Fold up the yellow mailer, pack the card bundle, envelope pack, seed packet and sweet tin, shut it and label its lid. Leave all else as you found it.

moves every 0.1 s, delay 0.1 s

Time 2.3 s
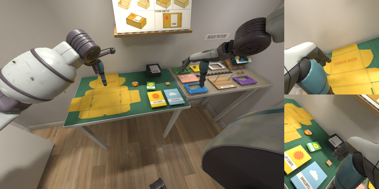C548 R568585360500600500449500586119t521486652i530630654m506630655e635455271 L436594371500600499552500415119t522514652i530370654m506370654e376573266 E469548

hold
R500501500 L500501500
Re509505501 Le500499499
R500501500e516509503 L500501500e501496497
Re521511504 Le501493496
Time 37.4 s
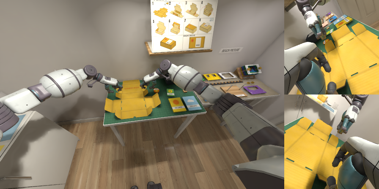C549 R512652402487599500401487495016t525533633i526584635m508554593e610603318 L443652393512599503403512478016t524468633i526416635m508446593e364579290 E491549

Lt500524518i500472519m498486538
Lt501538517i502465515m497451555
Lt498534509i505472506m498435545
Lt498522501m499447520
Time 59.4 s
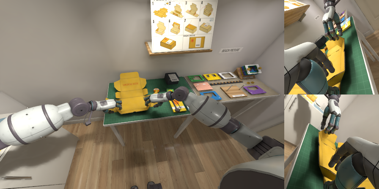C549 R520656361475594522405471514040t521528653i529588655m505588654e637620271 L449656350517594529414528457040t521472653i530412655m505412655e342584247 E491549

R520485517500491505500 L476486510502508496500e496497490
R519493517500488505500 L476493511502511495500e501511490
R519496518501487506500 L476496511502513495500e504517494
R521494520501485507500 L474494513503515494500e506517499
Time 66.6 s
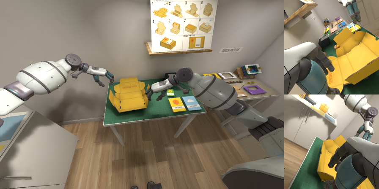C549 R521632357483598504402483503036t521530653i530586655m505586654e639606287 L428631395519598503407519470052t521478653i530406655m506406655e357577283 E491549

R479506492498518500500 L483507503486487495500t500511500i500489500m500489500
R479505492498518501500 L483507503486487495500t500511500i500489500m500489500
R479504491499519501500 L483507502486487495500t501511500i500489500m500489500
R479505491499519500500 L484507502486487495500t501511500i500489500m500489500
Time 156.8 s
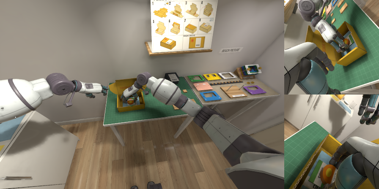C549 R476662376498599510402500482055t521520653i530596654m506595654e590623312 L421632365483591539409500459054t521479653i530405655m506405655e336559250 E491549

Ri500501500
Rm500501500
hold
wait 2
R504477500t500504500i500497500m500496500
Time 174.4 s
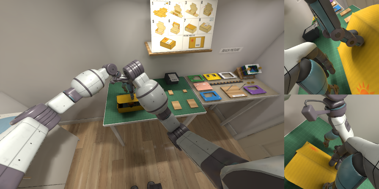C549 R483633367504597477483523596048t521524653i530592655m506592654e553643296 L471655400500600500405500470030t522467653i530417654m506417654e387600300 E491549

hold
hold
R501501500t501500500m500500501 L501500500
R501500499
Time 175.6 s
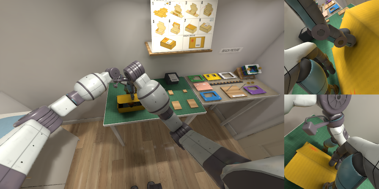C549 R483633367503598480483520597048t522524653i530592655m506593654e558642297 L476661396500600500405500470030t522467653i530417654m506417654e389603298 E491549

R503503496509500502500t500506499i500495499e531497498 L501503496
R502505496511500503500m500498500e529502492 L500503497
R502506496513500503500
R501507496514500503500m500498500 L500501500
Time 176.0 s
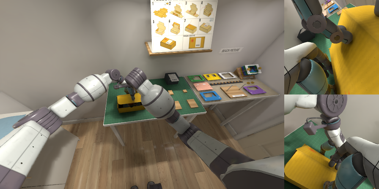C549 R484634365500600498483502598041t522528653i530588654m506591654e572643294 L476662395500600500405500470030t522467653i530417654m506417654e388604297 E491549

R501506497515500503500t500503500
R500506498515500503500t500503500i500498500
R501506498515500503500t500503500m500499500
R501507498514500502500t500503500i500498500m500498500
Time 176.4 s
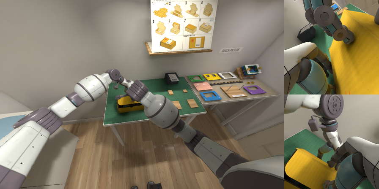C549 R484636365497599516483483597038t522530653i530586654m506589654e578646288 L476662395500600500405500470030t522467653i530417654m506417654e388604298 E491549

R501508498514500502500i500498500
R500507499515500503500t499503500
R500508499515500503500m500499500e518505477
R500508499514500502500e517504479
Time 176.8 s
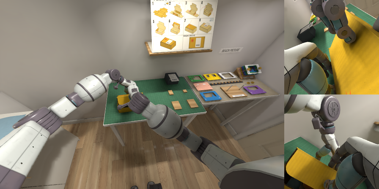C549 R484638365493593536484463592034t522532653i530585654m506587654e585648279 L476662395500600500405500470030t521467653i530417654m506417654e388604298 E491549

R501508499513500502500t500501500i500499500e514504480
R501509499512500502500e512504479
R500509499511500502500e510504481
R500506500
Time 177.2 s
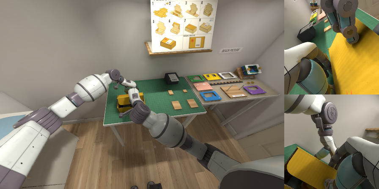C549 R484640365491585552485447584032t522533652i530584654m506587654e591650271 L476662395500600500405500470030t521467653i530417654m506417654e388604298 E491549

R500504500503500501500t500502500i500498500m500498500
R500501502
hold
Lt501500501
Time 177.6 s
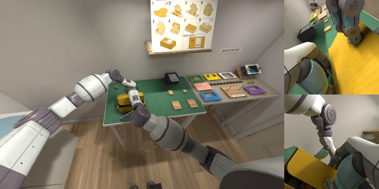C549 R484641364490583556486444581030t521533652i530583654m506585654e593651268 L476662395500600500405500470030t521467653i530417654m506417654e388604298 E491549

R500503502
R501507501504500500500
R501511500507500501500 Lt502500500
R501513498507500501500
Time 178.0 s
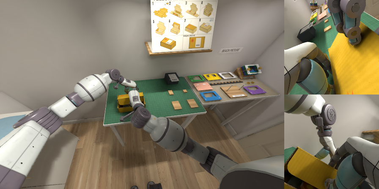C549 R484642364489581558486441579030t521534652i530583654m506585654e593651267 L476662395500600500405500470031t520468654i530417654m506417654e388604298 E491549

R501512498506500501500
R501510498502500500500
R501507499498500499500 Lt503499499
R501504499495500499500
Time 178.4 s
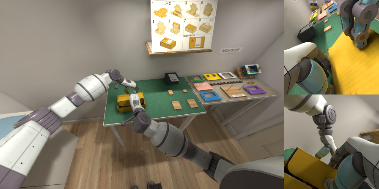C549 R484645363489577562486437576030t521534652i530584654m506585654e595652261 L476662395500600500405500470031t521468654i530417654m506417654e388604298 E491549

R501504499492500499500
R501503500487500498500t500503500i500496500m500498500e495497515 Lt502500500
R500502500484500497500t500503500i500497500m500499500
R500503498485500497500t500501500i500499500
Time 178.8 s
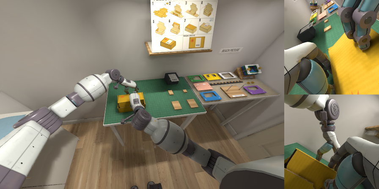C549 R485647362490585551485448584031t521533653i530583655m506585654e595651264 L476662395500600500405500470030t522467653i530417654m506417654e388604298 E491549

R500505497487500497500t500499500i500502500m500501500
R501506496491500498500t500497500m500501500 Lt501501501
R501506496494500499500t500500499i500499500m500498500e499499505
R501508496495500499500t500500499i500499500m500498500e501499502
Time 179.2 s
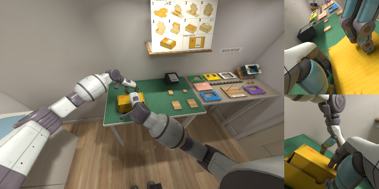C549 R485649360493593537483462591034t521533653i530585655m506588654e591651269 L476662395500600500405500470030t522467653i530417654m506417654e388604298 E491549

R501509497t500498500i500502499m500500499e501500499
R500510497500500500500t500494501i500507500m500504499 Lt499500500
R500511497503500501500t500492501i500508500m500506499
R500510497504500501500t500493500m500505500
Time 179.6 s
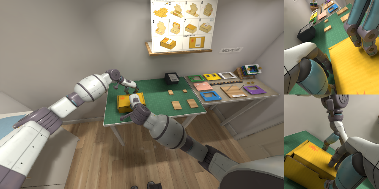C549 R485653358493593535483464592040t521530653i530589654m506591654e592651269 L476663395500600500405500470031t522468654i530417654m506417654e388604297 E491549

R501510498504500501500i500502500m500504501
R501511498504500501500t500498500m500503501
R501510499504500501500
R500507499
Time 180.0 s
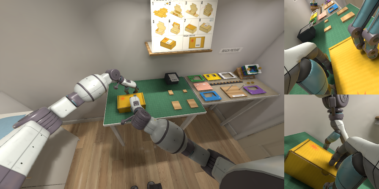C549 R486657357492591541484458589050t521524653i530593654m506595654e594652263 L476662395500600500405500470031t522468654i530417654m506417654e388604298 E491549

hold
Rm500500501
R500502501500500500500i500499500m500499501
hold
R500503501m500498501
R500504501
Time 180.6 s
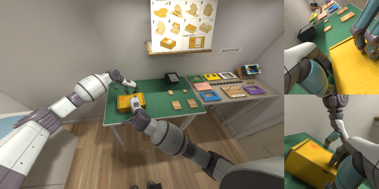C549 R486657357492590542484457589050t521524653i530592655m506595655e595652262 L476662395500600500405500470031t522468654i530417654m506417654e388604298 E491549

R500505501
Rm500497500
hold
hold
R511488495500500500500t500501500i500498500e511496500 L497485506t499497500i500502500m500502500
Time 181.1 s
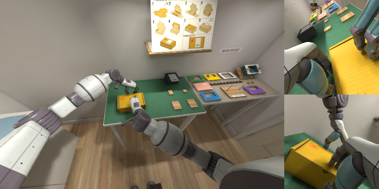C548 R486657357492590543484456588049t521524653i530592654m506595655e595652262 L476662395500600500405500470031t522468654i530417654m506417654e388604298 E491549

R524474491503501501500t500505500i500495500m500494500e524491496 L494471510t499494500i500505500m500505500
R539472493508501502500t500508500i500492500m500492500e540485486 L490467508t500494500m500505500
R550485496512501502500t500510500i500490500m500490500e552481473 L487476500t500494500i500505500m500505500
R556493499515501502500t500503500i500495500m500495500e558477465 L484482497t500495500i500505500m500505500
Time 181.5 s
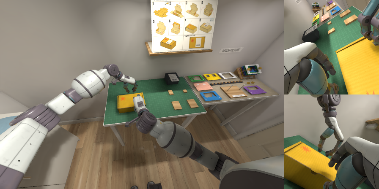C549 R495649355491587548485451586040t521528653i530587655m506589655e604649259 L474653398500600501405500470022t521463654i530421655m506421654e387599299 E491549

R556495503516501502500t500503500i500496500m500494500e555473464 L484480498t500495500i500505500m500505500
R553497509514501502500t500503500e548472470 L486485498t500495500i500505500m500505500
R550500516512501502500t501505499i500496499m500497499e539474478 L489490497499501500500t500494500i500505500m500505500
R546502526510501501500t500499500i500499500m500499500e529477488 L492494497t500494500i500505500m500505500
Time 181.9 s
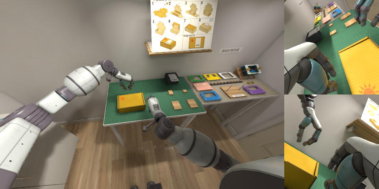C549 R517646357489575565488434574027t521534653i530581655m506581655e627638246 L467645397500600501405500470010t522457654i530427655m506427655e382596298 E491549

R542504534507501501500t500499500m500499500e521481497 L494496498499501500500t500494500i500505500m500505500
R540504539505501501500t500508498i500495499m500497499e516485503 L496498498500501500500t500495500i500506500m500505500
R539506540505501500500t500500501i500501500m500501500e512488506 L497501497500502500500t500496498i500503499m500502499
R538505541505501500500t500500501m500501500 L497500498500502500500t501486495i500509497m500505498
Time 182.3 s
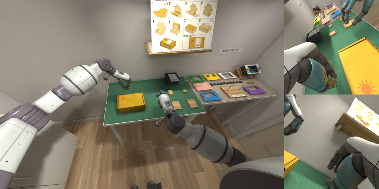C549 R536647370489567573490426567022t522536652i530578654m506579654e637629244 L465643395500600500404500471000t522450654i530433655m506433655e380595297 E491549

R538504541504500501500 L498498498500502500500t502480492i499513495m501507497
R538506540504500501500t500499500e502497506 L498501497t502483494i499512496m500505498
R538506540504501500500e499500507 L497500497500502500500t501492498i499507498m500501500
R537505540504501500500e495504507 L497500498t500499500i500502499m500498501
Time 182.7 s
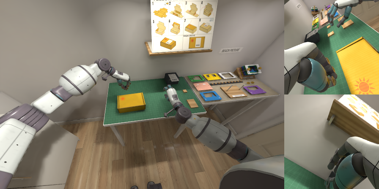C549 R552648388488562577491422562024t521536653i530580654m506580654e640626246 L464643394500600500403500474000t521446652i530434655m506437653e379595296 E491549

R537504541505501501500e491507508 L497499498500502500500t500500499i500501499
R538506541505501501500e488510508 L497500497t500500499i501501499
R538506541504501500500e483514509 L497500498499502500500t500498499i500502499
R537505541504500500500e477518510 L497500498
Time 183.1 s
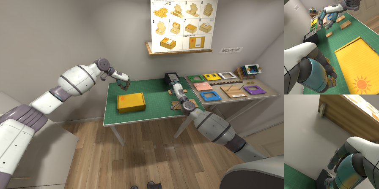C549 R570650408488557582493418556024t521536653i530580654m506580654e635630251 L462643393500600500403500477000t521448652i530434655m506436654e378595295 E491549

R534504538504500501500e475519512 L497500498500501500500
R522504523e483512508 L498499498500501500500
R508502507501501500500 Lt501498499
L500499500
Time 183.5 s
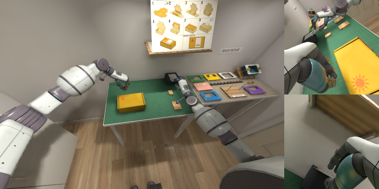C549 R582652420488553584493415553024t521536653i530580654m506580654e628635254 L461643392500600500402500479000t520448652i530433655m506435654e378595295 E491549

R499500499 Lm500501500
Li500503500
hold
R499500500
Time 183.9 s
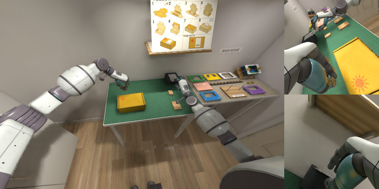C549 R582651421488553584493415552024t521536653i530580654m506580654e628635254 L461643392500600500402500479000t521448652i530434655m506436654e378595295 E491549

Li500502499
R499499500
hold
hold
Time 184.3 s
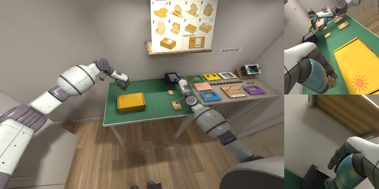C549 R581651421488553584493415552024t521536653i530580654m506580654e628635254 L461643392500600500402500479000t521449652i530434655m506436654e378595295 E491549

hold
R501505515
R501508529t500502500i500499500m500499500
R499508530t500504500i500496500m500496500
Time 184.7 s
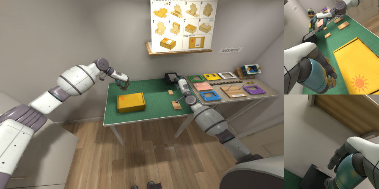C548 R582652425488553584493415552024t521536653i530580654m506580654e626636257 L461642393500600500402500479000t521449652i530434655m506436654e378595296 E491549

R499505521i500498500m500499500
R499503509t500501500
R500499502m499500500 Lt501497500
Rt500503499i500498500m500498500
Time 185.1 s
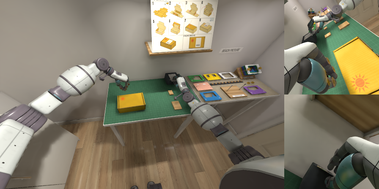C549 R581654432488553584493415552019t521539653i530578654m506578654e623636265 L461643392500600500402500479000t521449652i530434655m506436654e378595295 E491549

Rt500501500i500499500m500499500
Rt500504500i500496500m500496500
Ri500496500m500495500
Rt500504500i500495500
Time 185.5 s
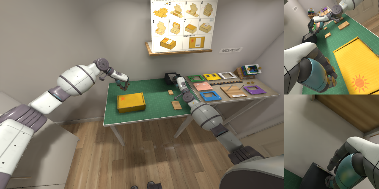C549 R581654432489553584493415552012t522542653i530574655m506574654e623636264 L461643392500600500402500479000t521448653i530434655m506436654e378595295 E491549

Rt500504500i500495500m500495500
Ri500495500m500495500
Rt500504500i500499500m500499500
Rt500504500m500501499
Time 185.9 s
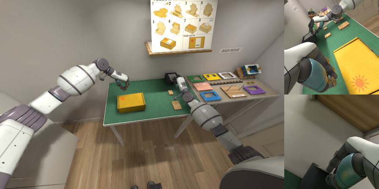C549 R581654432489553584493415552005t522545653i530570655m505571655e623636265 L461643392500600500402500479000t521448653i530434655m506436654e378595295 E491549

Rt500502499i500497499m500498499
Rt500504498i500493498m500495498
Rt500504498
hold
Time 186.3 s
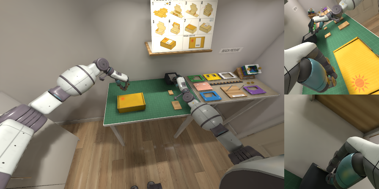C549 R581654432489553584493415552003t522547653i530570655m505571655e623636265 L461643392500600500402500479000t521448653i530434655m506436654e378595295 E491549

hold
Rm501496499
R500499499
R501493499
R501487497
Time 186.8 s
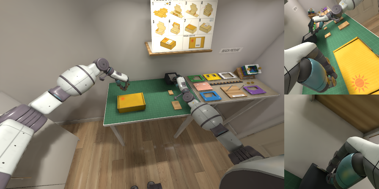C549 R581653432489552584493415552001t522548652i530569655m506570655e623636265 L461643392500600500402500479000t521448653i530434655m506436654e378595295 E491549

R501481495e506498495
R501478492t500503499e516490496
R503476492
R503475489
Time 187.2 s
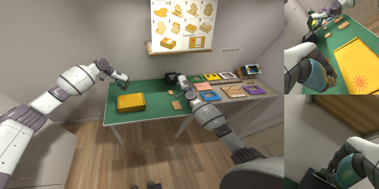C549 R582646430489553584493415552000t522549652i530566654m506568654e625634263 L462643392500600500402500479000t521448653i530434655m506436654e378595295 E491549

R502473485
R497474482
R488478479e525476495
R476484476e517483496
